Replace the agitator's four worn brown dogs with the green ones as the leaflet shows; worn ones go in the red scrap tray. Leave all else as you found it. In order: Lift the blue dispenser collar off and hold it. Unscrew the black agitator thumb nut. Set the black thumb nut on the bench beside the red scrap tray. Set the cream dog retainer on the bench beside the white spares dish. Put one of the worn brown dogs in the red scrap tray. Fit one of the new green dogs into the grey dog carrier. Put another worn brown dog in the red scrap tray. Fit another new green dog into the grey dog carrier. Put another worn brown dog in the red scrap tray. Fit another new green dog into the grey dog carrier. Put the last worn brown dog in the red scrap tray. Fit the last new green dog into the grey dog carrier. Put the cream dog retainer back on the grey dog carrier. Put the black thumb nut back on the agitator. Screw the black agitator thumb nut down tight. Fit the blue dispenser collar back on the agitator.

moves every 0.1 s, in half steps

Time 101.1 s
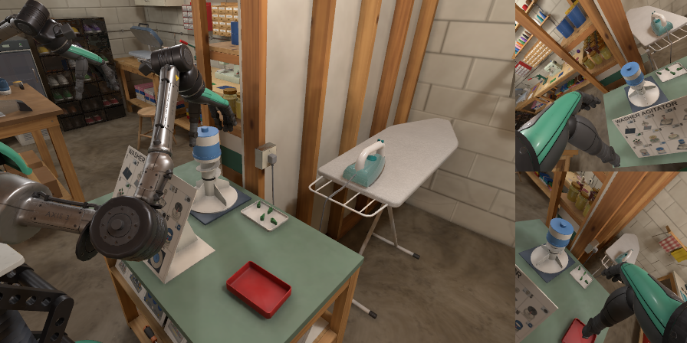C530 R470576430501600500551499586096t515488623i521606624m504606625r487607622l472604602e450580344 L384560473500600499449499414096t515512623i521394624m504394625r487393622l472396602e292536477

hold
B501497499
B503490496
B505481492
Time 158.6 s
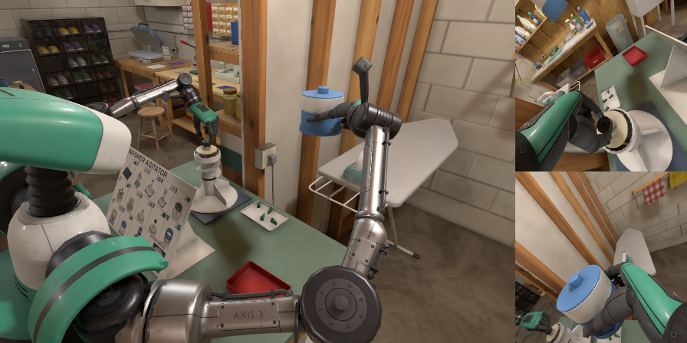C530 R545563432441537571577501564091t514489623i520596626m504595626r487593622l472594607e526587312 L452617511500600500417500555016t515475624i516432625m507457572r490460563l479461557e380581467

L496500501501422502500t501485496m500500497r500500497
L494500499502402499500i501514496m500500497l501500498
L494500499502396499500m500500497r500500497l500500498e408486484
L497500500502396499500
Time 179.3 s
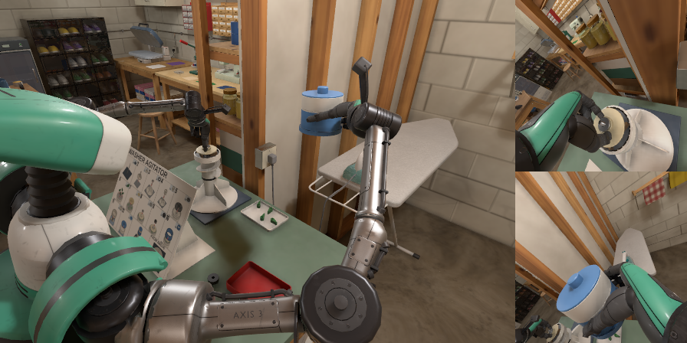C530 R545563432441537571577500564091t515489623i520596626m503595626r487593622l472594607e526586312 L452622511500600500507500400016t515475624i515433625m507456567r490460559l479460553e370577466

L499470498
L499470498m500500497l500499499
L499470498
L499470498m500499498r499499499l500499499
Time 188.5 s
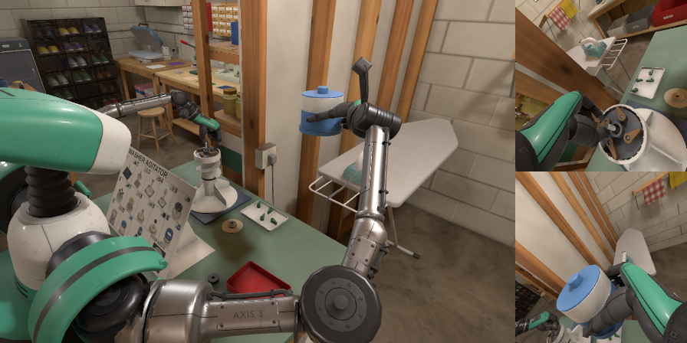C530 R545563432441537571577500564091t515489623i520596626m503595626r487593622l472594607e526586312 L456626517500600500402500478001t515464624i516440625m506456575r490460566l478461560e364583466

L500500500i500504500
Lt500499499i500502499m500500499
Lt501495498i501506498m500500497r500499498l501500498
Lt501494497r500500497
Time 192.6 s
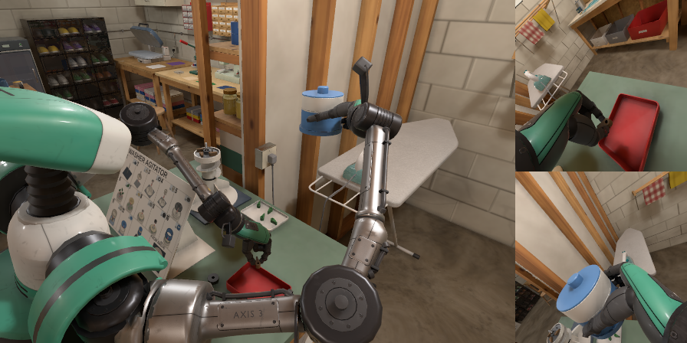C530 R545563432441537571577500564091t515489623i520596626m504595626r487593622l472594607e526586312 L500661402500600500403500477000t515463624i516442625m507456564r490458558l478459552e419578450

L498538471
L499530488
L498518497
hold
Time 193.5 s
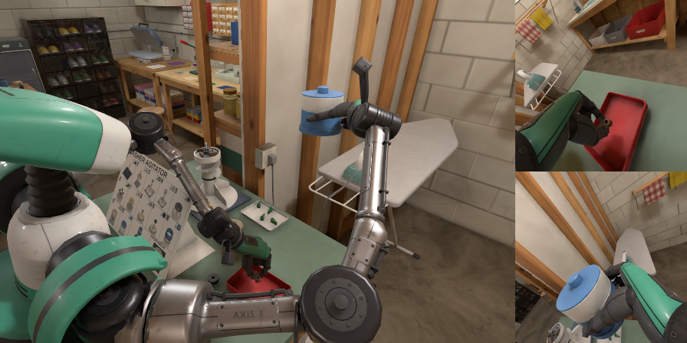C530 R545563432441537571577500564091t515489623i520596626m504595626r487593622l472594607e526586312 L500668398500600500403500477000t516463624i516442625m507456564r490458557l478459552e423583449

hold
L494512509
L489528516e489532516
L491536512e490546517
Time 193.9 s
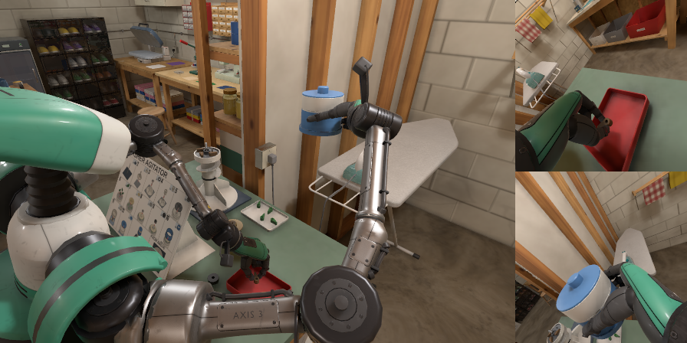C530 R545563432441537571577500564091t515489623i520596626m504595626r487593622l472594607e526586312 L499672400500600500403500477000t516463624i516442625m507456564r490458557l478459552e422586450

L496538505e494550512
L500536503e496550505
L500530500t500495499i501504499e498536501
Rt500535504m501488499r501496501 L499518498t500498500i500501500
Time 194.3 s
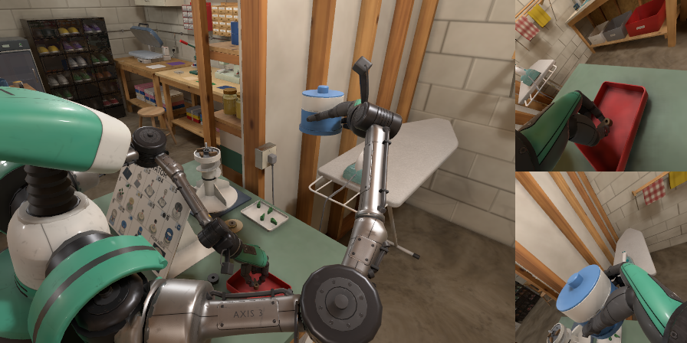C530 R545563432441537571577500564091t515489623i520596626m504595626r487593622l472594607e526586312 L499679400500600500403500477000t516463624i516441625m507456564r490458557l478459552e421595452

Lt500501500i500499500
Lt500501500i500499500
Rr500497500 Lt500502500i500498500
Lt500503500i499498500
Li499497500
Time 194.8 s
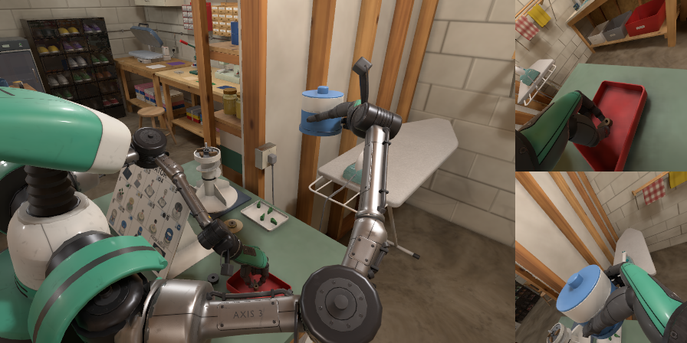C530 R545563432441537571577501564091t515489623i520596626m504595626r487593623l472594607e526586312 L499679400500600500403500477003t516465624i516440625m507456564r490458557l478459552e421596452

Lt500504500i500498500m500500502r500500502l500500502
Li500499500m500500504l500500503
Li500499500r500502506l500501503
Lt499501500m500503505r500501504l500500503
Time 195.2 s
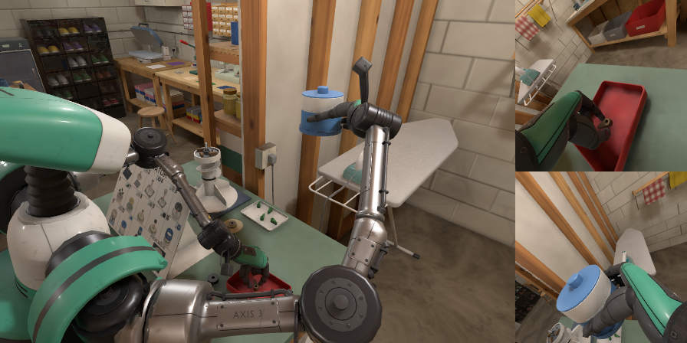C530 R545563432441537571577500564091t515489623i520596626m504595626r487593622l472594607e526586312 L499679400500600500403500477008t516469624i516437625m507456567r490458560l478459555e421596452

Lm500502504r500500504l501502503
Lm500501504r500500502l501502503
Lr500500502l501501503
Lr500500502
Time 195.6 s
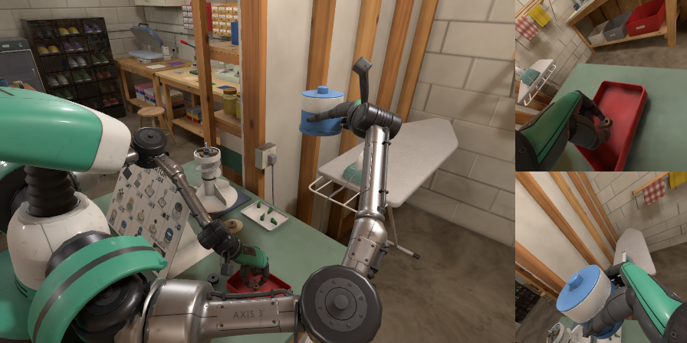C530 R545563432441537571577500564091t515489623i520596626m504595626r487593622l472594607e526586312 L499679400500600500403500477008t515470624i515436625m507458572r490459564l479461559e421596452

R499496498 L500498500m499499502r500500502e497508502
R496484498e502516516 L499486498e476554511
R494466499502500499500e501526534 L500468497r500501501e452592509
R497456500e497518542 L498458501m500499501e444594492
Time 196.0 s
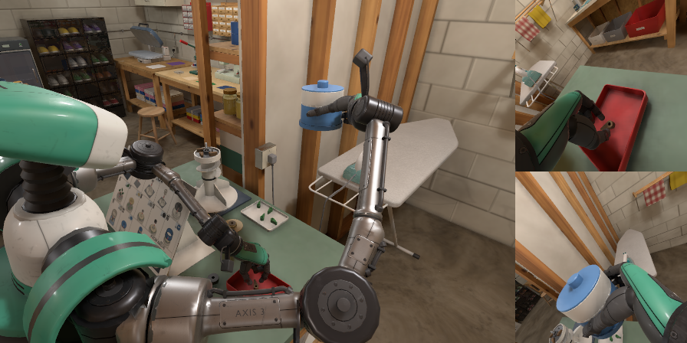C530 R544558432441537571577500564091t515489623i520596626m504595626r487593622l472594607e526589316 L499674400500600500403500477008t515470624i516436625m506457573r490459566l479461559e416606453

R497456500e491508544 L498458504e448584474
R500470500e489512546 L498472501e454582462
Re489522543 L500490500e462584456
R504502502 L500502500e476562468
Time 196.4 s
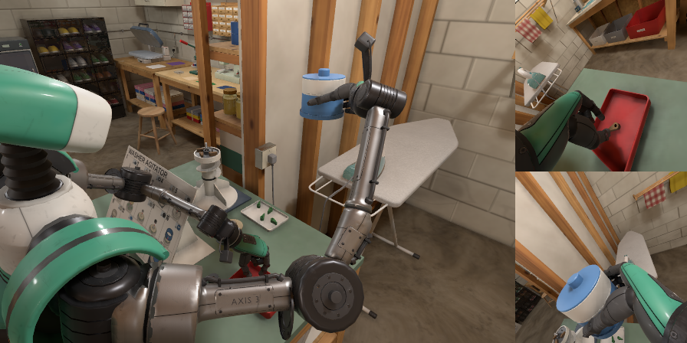C530 R544553431441537572577500564091t515489623i520596626m504595626r487593622l472594607e523592325 L498670400499600500403499477008t515470624i515436625m506456574r490460566l479461559e406624446

hold
R498496501
hold
Rt502535504m500488499 L497498500
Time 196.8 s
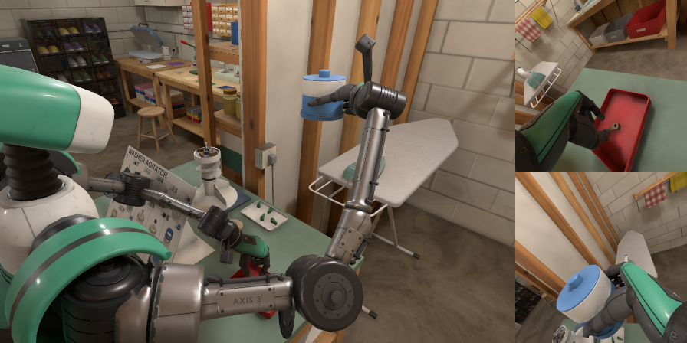C530 R545554432441537572577500564091t515489623i520596626m504595626r487593622l472594607e523593326 L499670400499600500403500477008t515470624i515436625m506456574r490460566l479461559e405627444

L486492498499508498500
L470484497499522498500
L458476494500530500500
L452472493500534500500
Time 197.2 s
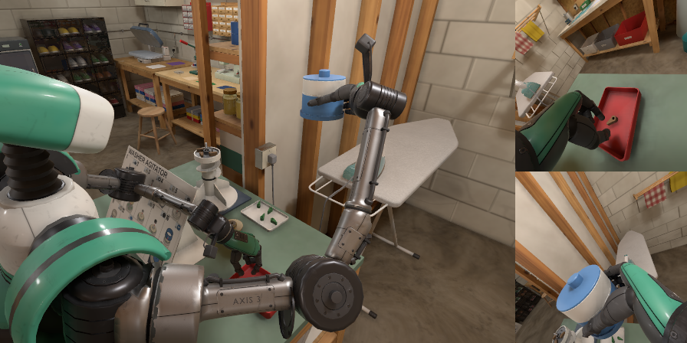C530 R545554432441537572577500564091t515489623i520596626m503595626r487593622l472594607e523593326 L492666399500600500400500494008t515470624i515436625m506456574r490460566l479461559e400625448

L458476494500532500500
L468482497500526500500
L482490499498514501500
hold
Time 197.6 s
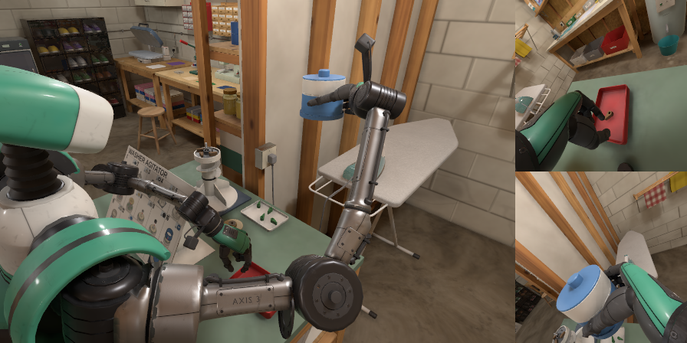C530 R544554432441537572577500564091t515489623i520596626m503595626r487593622l472594607e523593326 L486663399501600500400501509008t515470624i515436625m506456574r490460566l479461559e394623453

L499498498
hold
hold
hold
Le508472514
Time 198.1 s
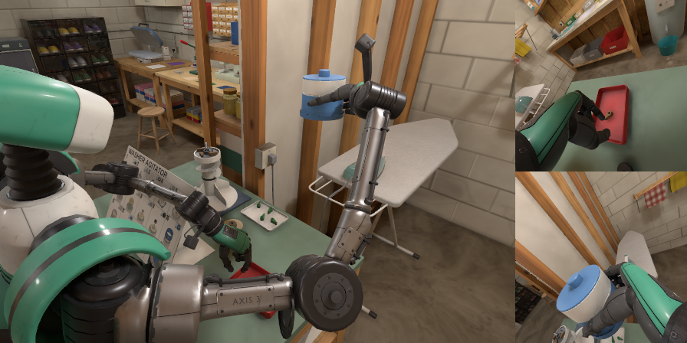C530 R544554432441537572577500564091t515489623i520596626m503595626r487593622l472594607e523593326 L486663398500600499400500509008t515470624i515436625m506456574r490460566l479461559e394623453

Le516442525
L500500500e520428527
L500500500500502500500e521426522
Le523422518
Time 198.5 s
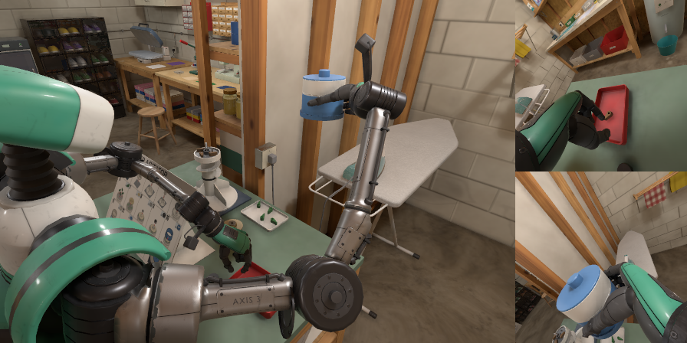C530 R545554432441537572577500564091t515489623i520596626m503595626r487593622l472594607e523593326 L486663399501600500400501510008t515470624i515436625m506456574r490460566l479461559e398609458

L498498501500500500500e524420512
L497500500e524422505
Le526422498
Le527422492
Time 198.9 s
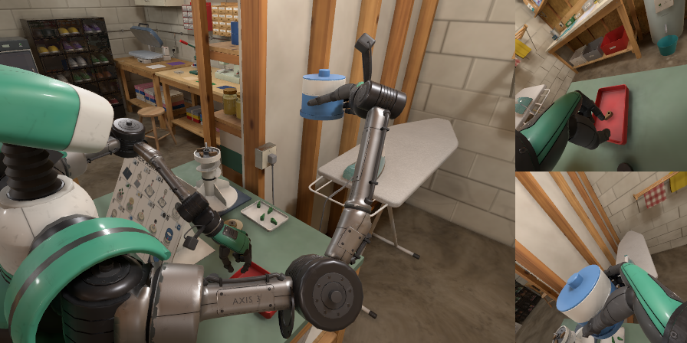C530 R544554432441537572577500564091t515489623i520596626m503595626r487593622l472594607e523593326 L486663399501600500400501509008t515470624i515436625m506456574r490460566l479461559e403591459

Le528422487
Le527422482
Le530424473
Re499502506 L498500501e522440476
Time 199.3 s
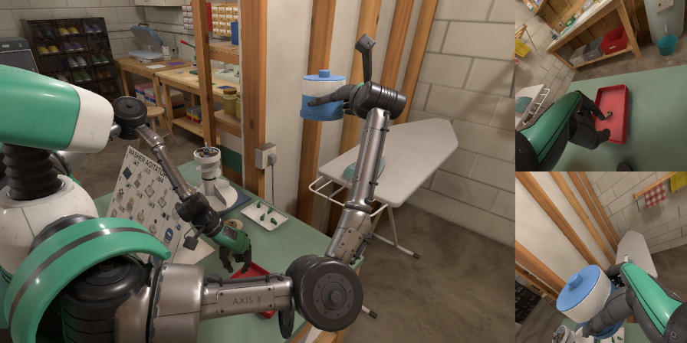C530 R545553432441537572577500564091t515489623i520596626m503595626r487593622l472594607e523593325 L486663399501600500400501509008t515470624i515436625m506456574r490460566l479461559e409575456

R499496498500500500500
hold
hold
hold
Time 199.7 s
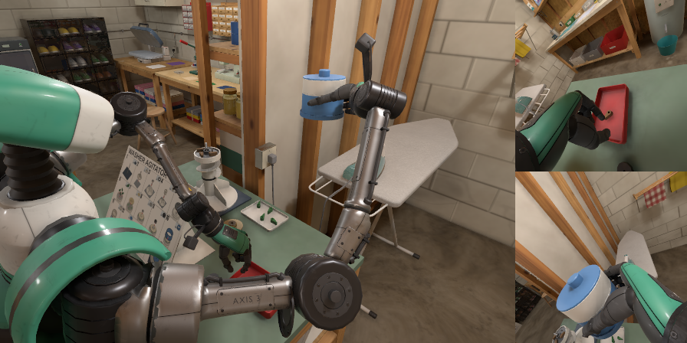C530 R545554432441537571577500564091t515489623i520596626m503595626r487593622l472594607e523593326 L486663399501600499400501509008t515470624i515436625m506456574r490460566l479461559e410571454

L503488510
L505478524
L509468538
L511460552501500502500
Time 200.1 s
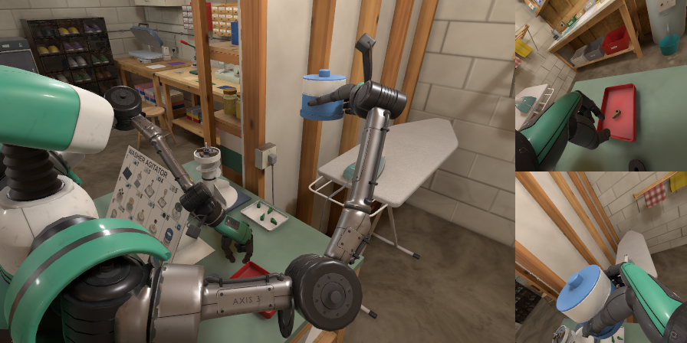C530 R545554432441537571577500564091t515489623i520596626m503595626r487593622l472594607e523593326 L488658405501600500400501509008t515470624i515436625m506456574r490460566l479461559e408567455

L515452564
L518450574
L521458584e464480509
L523470590e468498514
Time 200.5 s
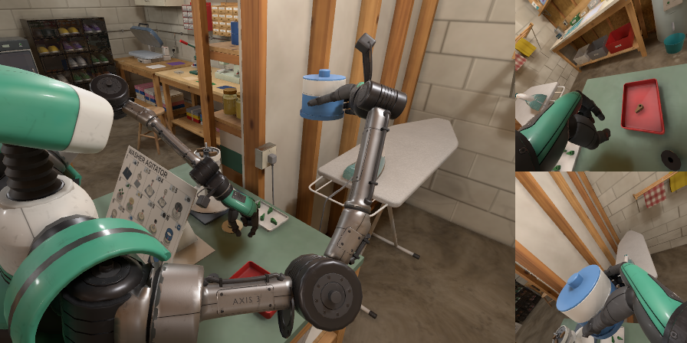C530 R545554432441537571577500564091t515489623i520596626m503595626r487593622l472594607e523593326 L492648422500600500400500509008t515470624i515436625m506456574r490460566l479461559e400560456

L523486595
Rt500535504 L523502595
L522518593
L523528590
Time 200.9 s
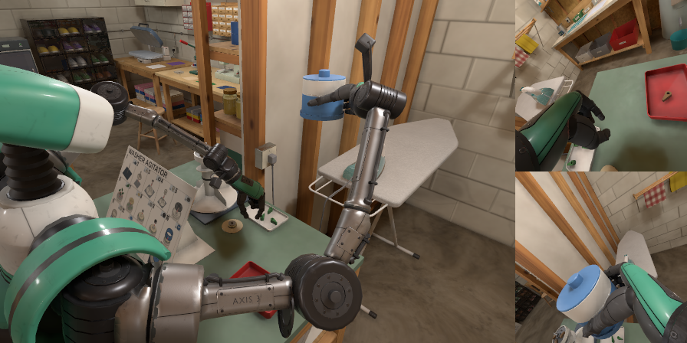C530 R545554432441537571577500564091t515489623i520596626m503595626r487593622l472594607e523593326 L497650443500600500400500509008t515470624i515436625m506456574r490460566l479461559e397565459

L523534590500502500500
L521536589
L521538589
L523538588e520556497
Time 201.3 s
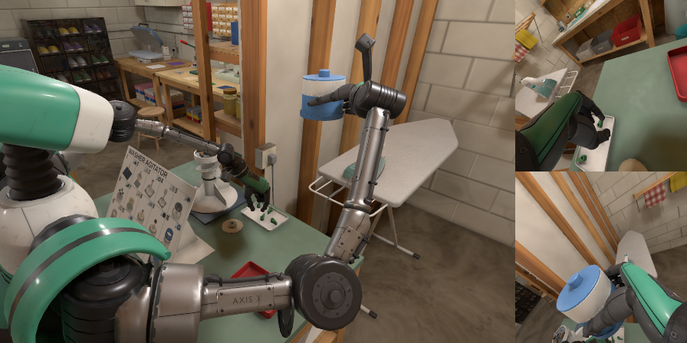C530 R545554432441537571577500564091t515489623i520596626m503595626r487593622l472594607e523593326 L501658463500600499400500510008t515470624i515436625m506456574r490460566l479461559e398579462

L523536580
L519534568
L513538550
L508540531
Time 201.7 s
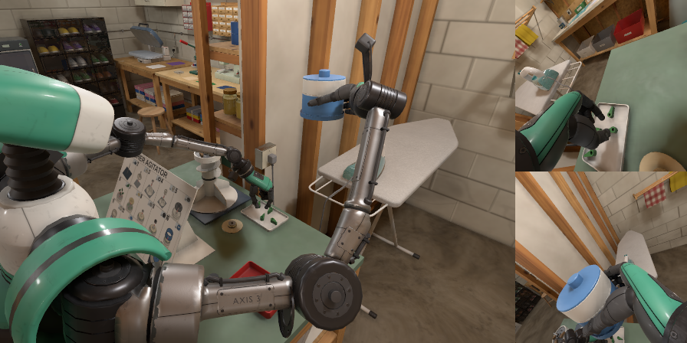C530 R545554432441537571577500564091t515489623i520596626m503595626r487593622l472594607e523593326 L504667477500600500400500509008t515470624i515436625m506456574r490460566l479461559e404591459

L504536515
L502528506
L500514500
hold
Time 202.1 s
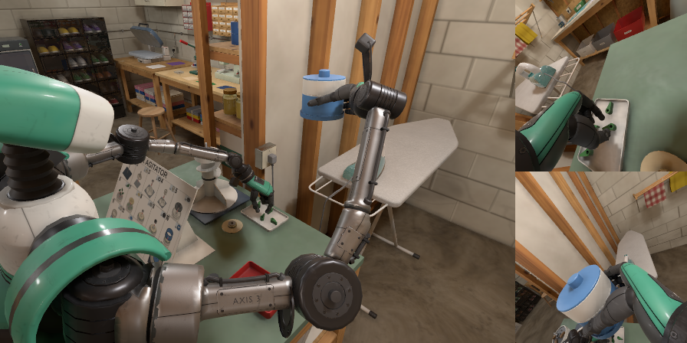C530 R545554432441537571577500564091t515489623i520596626m503595626r487593622l472594607e523593326 L505672478500600500400500509008t515470624i515436625m506456574r490460566l479461559e406596458

L500498500
hold
hold
hold
Le506486498
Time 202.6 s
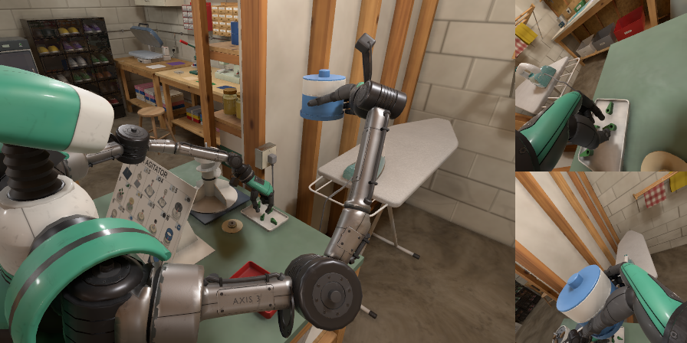C530 R545554432441537571577500564091t515489623i520596626m503595626r487593622l472594607e523593326 L505672478500600500400500509008t515470624i515436625m506456574r490460566l479461559e406596458

Le510476497
Le510474497
L499500498e510480497
Le508486497
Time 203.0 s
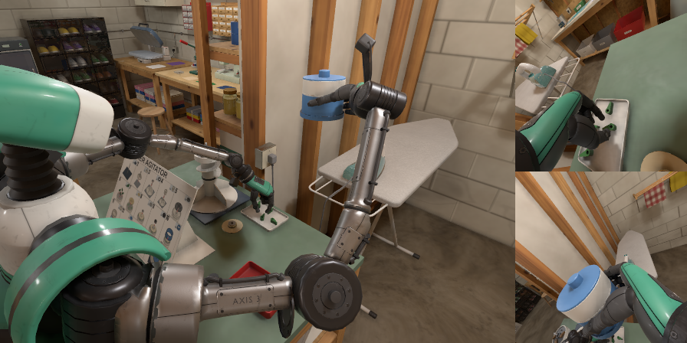C530 R545554432441537571577500564091t515489623i520596626m503595626r487593622l472594607e523593326 L505672478500600500400500510008t515470624i515436625m506456574r490460566l479461559e408591457

hold
hold
hold
L501512504500504500500
L503524508498508501500
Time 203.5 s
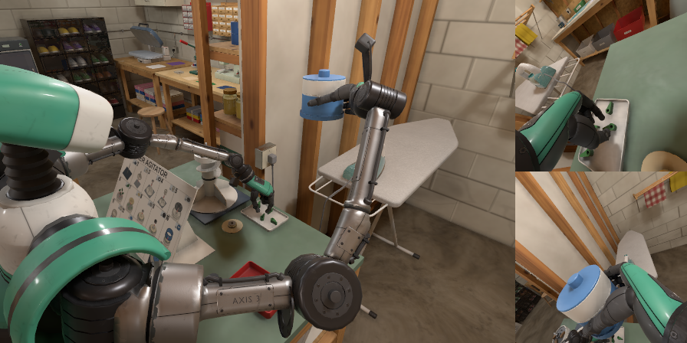C530 R545554432441537571577500564091t515489623i520596626m503595626r487593622l472594607e523593326 L505673478500600501401500511008t515470624i515436625m506456574r490460566l479461559e409591457

L505528506498506501500
L504524505500504500500
L500520503
L499518498
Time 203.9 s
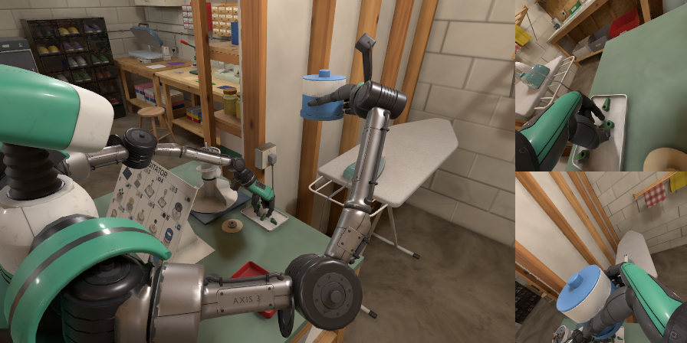C530 R545554432441537571577500564091t515489623i520596626m503595626r487593622l472594607e523593326 L506679479500600500401500514008t515470624i515436625m506456574r490460566l479461559e412598454

L500510500
hold
hold
Lt500497500i500502500
Lt500495500i500504500
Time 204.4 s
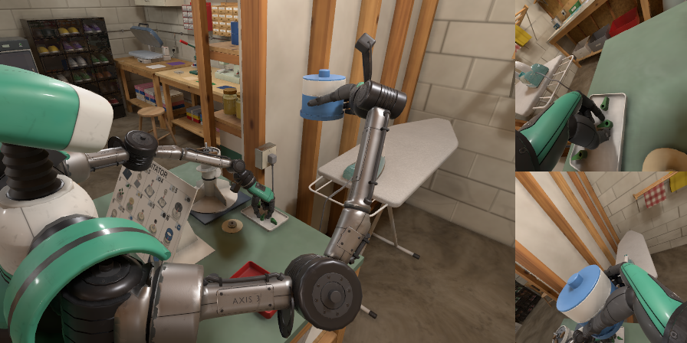C530 R545554432441537571577500564091t515489623i520596626m503595626r487593622l472594607e523593326 L506680479500600500401500514008t515470624i516437625m506456574r490460566l479461559e412599453

Lt500495500
Lt500495500i500505500
Lt500495500i501505500
Lt500495500i501505500
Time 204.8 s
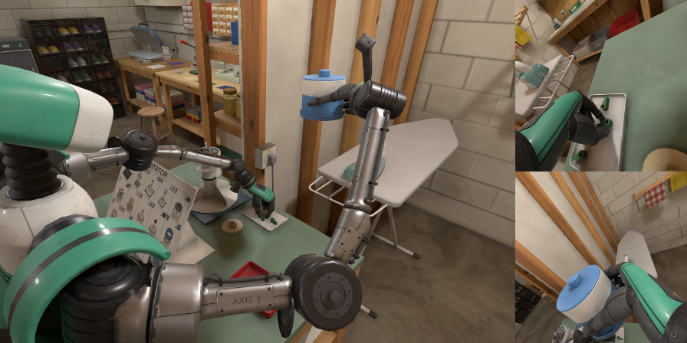C530 R545554432441537571577500564091t515489623i520596626m503595626r487593622l472594607e523593326 L506680479500600500401500514001t515464625i516441626m506456574r490460566l479461559e412599453

Lt500497499i500503499
Lt501493497i501507497m500500497r500500497l500500498
hold
Lt501491497i502509497m500500497r500500497l501500497
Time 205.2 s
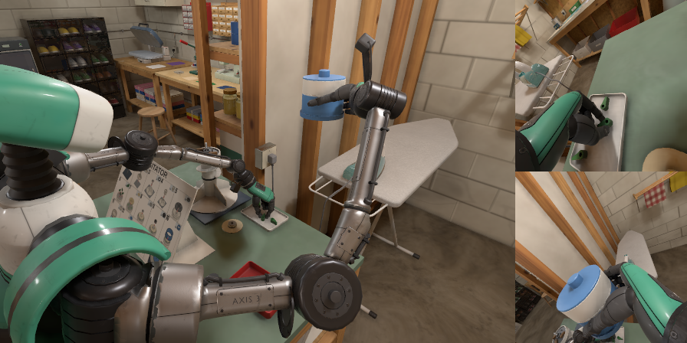C530 R545554432441537571577500564091t515489623i520596626m503595626r487593622l472594607e523593326 L506680479500600500401500514000t515463624i516442625m506456572r490460564l478461558e412599453

Lm500500497r500500497
L499500498t500492498m500500497r500500497l501499498
Lm500500497r500500497l500500498
L499498498
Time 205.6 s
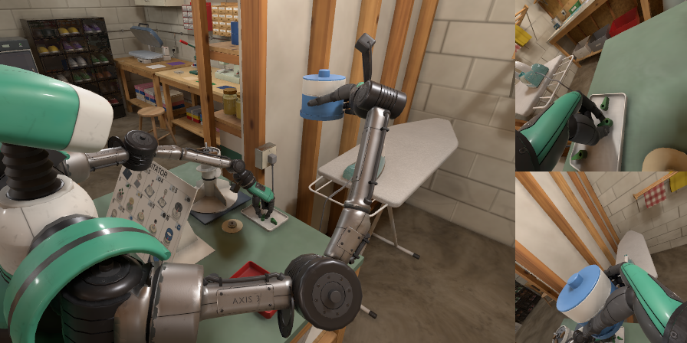C530 R545554432441537571577500564091t515489623i520596626m503595626r487593622l472594607e523593326 L506680479500600500401500514000t515463624i517442625m506456569r490460561l479460555e412599453

L500486500m500500497r500499497l500500498
L498468501
L498450501
L496440501t500494498i500506498m500500499r500499499l500499499e484452515
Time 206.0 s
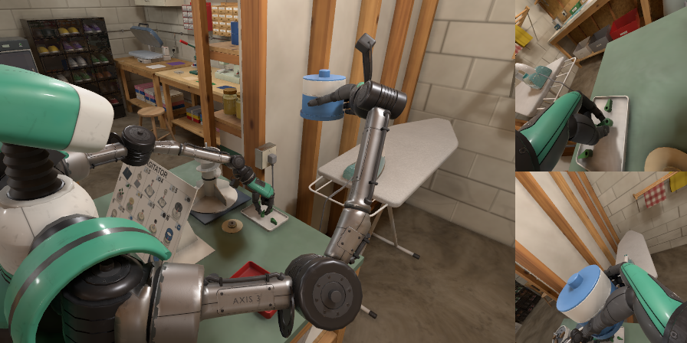C530 R545554432441537571577500564091t515489623i520596626m503595626r487593622l472594607e523593326 L505674480500600500401500514000t515463624i517442625m506456566r490459558l479460553e410595455

L488432507500496500500t500495499i500505499r500499500l500499500
L478426517500492500500m500500501r500499501l500500501
Rt502535504 L464420529500488500500i501506499m500500502
L452416536498484501500t501494498i501507498e447434519
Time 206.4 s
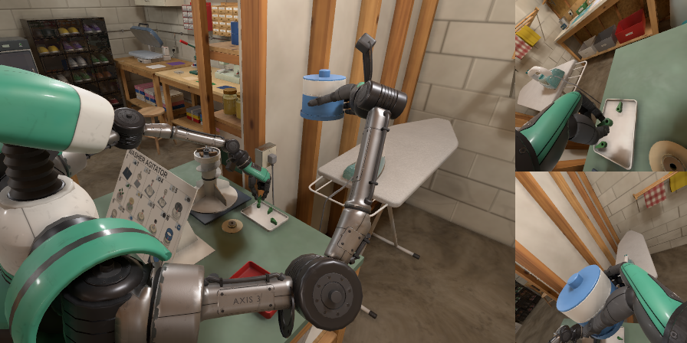C530 R545554432441537571577500564091t515489623i520596626m503595626r487593622l472594607e523593326 L501658483500600500400500508000t515463625i516442626m506456567r490458559l478460554e403582460

L449416538498482501500t501493498i501508498e443444517
L450416537500482500500i501508497m500500499e441454514
Re500500500 L450416537500482500500t500492497i501509497m500500498r500500499l500499499e444456509
L450412540500482500500e448454504
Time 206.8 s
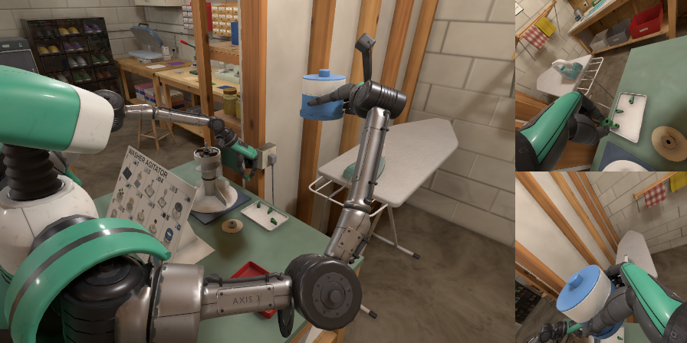C530 R545553432441537571577500564091t515489623i520596626m503595626r487593622l472594607e523593326 L490639491501600500400501495000t516463625i516443626m506456567r490458559l478460554e390571463

L450418540500482503500m500500498r499500498l500499498e452460499
L451416539498482501500e456466498
L450416540498482501500e454478499
L447420539500482500500
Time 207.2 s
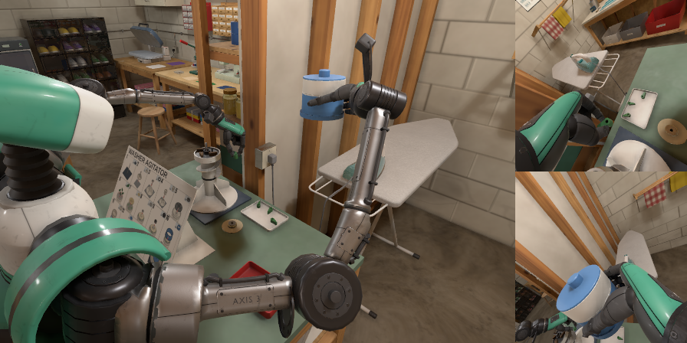C530 R545554432441537571577500564091t515489623i520596626m503595626r487593622l472594607e523593326 L479621500501600500402500481000t515463624i516443626m506456565r490458557l478459552e379563463

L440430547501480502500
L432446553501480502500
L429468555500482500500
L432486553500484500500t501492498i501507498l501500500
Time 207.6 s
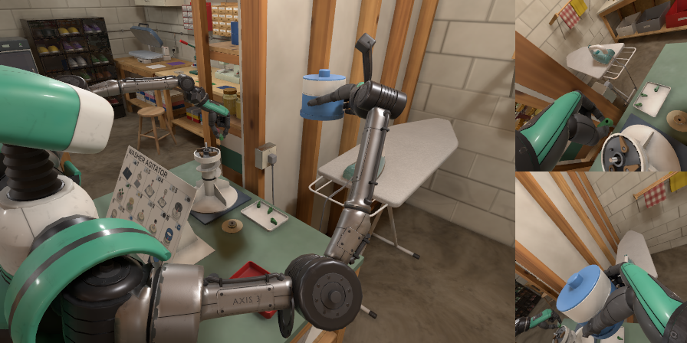C530 R545554432441537571577500564091t515489623i520596626m503595626r487593622l472594607e523593326 L467610509501600500405501468000t515463624i516443626m506456565r489458557l478459552e368562462

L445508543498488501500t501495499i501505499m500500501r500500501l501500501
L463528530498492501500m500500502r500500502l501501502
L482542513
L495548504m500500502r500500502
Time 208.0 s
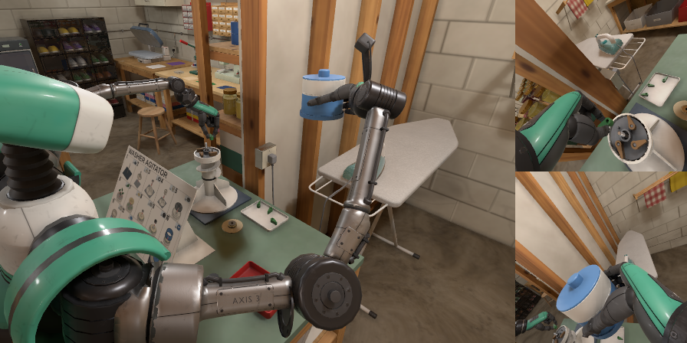C530 R544554432441537571577500564091t515489623i520596626m503595626r487593622l472594607e523593326 L456614517500600499408500461000t516463625i516442626m506456566r490458559l478459553e363565463

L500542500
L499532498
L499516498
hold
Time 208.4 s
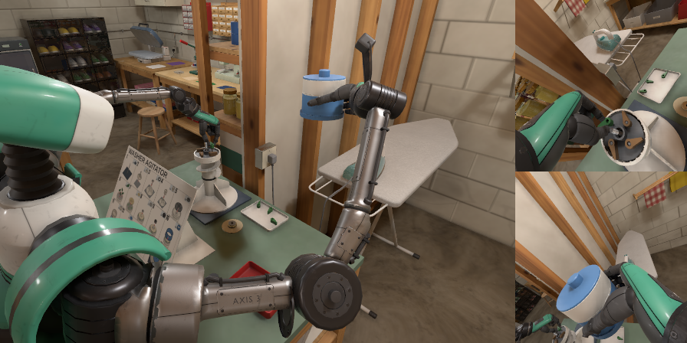C530 R545554432441537571577500564091t515489623i520596626m503595626r487593622l472594607e523593326 L456622517500600499408500461000t516463625i516442626m506456568r490458560l478460554e363568463

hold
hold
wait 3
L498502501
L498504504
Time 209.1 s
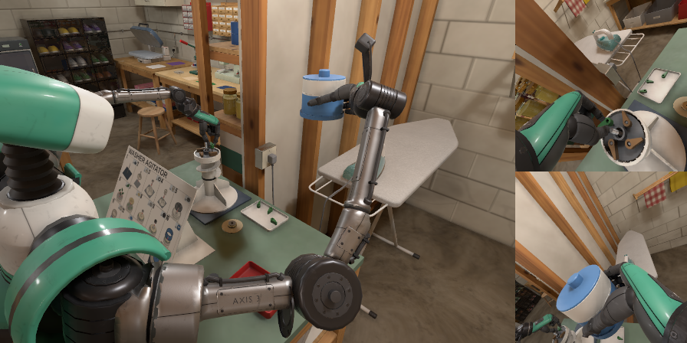C530 R545554432441537571577500564091t515489623i520596626m503595626r487593622l472594607e523593326 L456622517500600499408500461000t516463625i516442626m506456568r490458560l478460554e363568463

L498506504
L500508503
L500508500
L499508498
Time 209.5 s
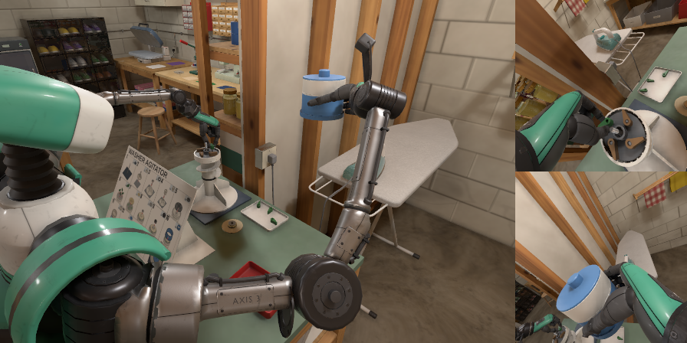C530 R545554432441537571577500564091t515489623i520596626m503595626r487593622l472594607e523593326 L456624518500600499408500461000t516463625i516442626m506456568r490458560l478460554e364568464

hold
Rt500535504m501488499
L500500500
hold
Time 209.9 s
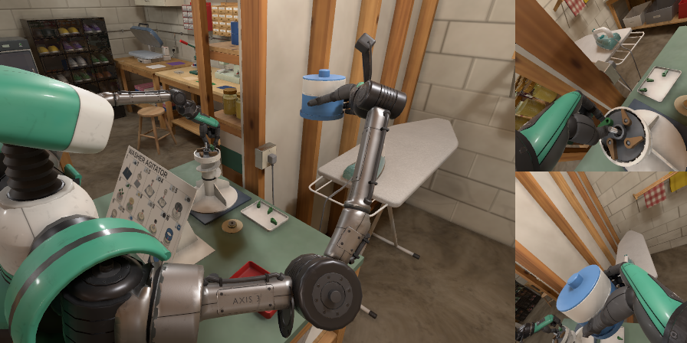C530 R545554432441537571577500564091t515489623i520596626m503595626r487593622l472594607e523593326 L456625518500600499408500461000t516463625i516442626m506456568r490458560l478460554e363569464

hold
hold
L500504500
L500510500t500496499i500504499
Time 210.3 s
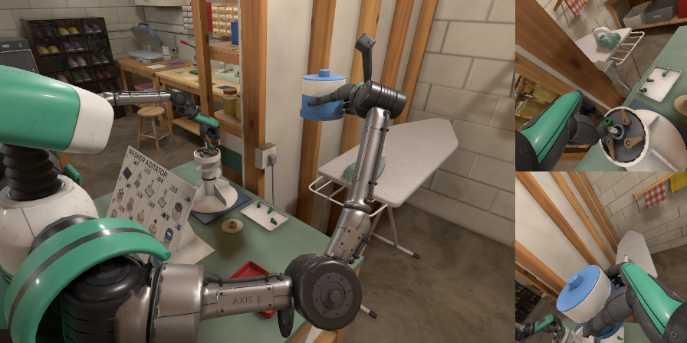C530 R545554432441537571577500564091t514489623i520596626m503595626r487593622l472594607e523593326 L456625518500600499408500461000t516463625i516442626m506456568r490458560l478460554e364569464

L500508500t500499500i500501500
Lt500501500i500499500
Lt500501500i500498500
Lt500501500i500497500
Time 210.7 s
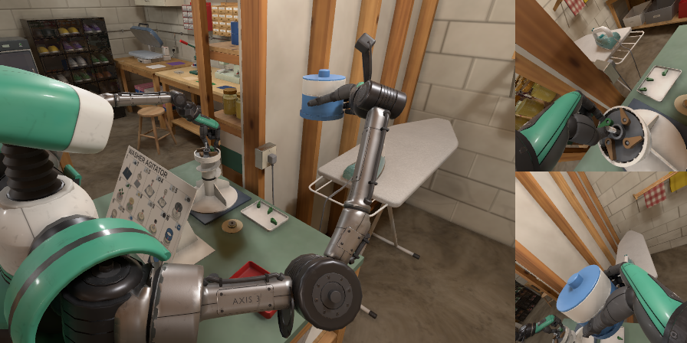C530 R545554432441537571577500564091t514489623i520596626m503595626r487593622l472594607e523593326 L456626518500600499408500461001t515465625i516442626m506456568r490458560l478460554e364569464

Lt500502500i499496500
Lt500505499i499492500m500500501r500500501l500500501
Lt500505499i499492500m500500502r500500502l500500502
Lt500503500i499492500
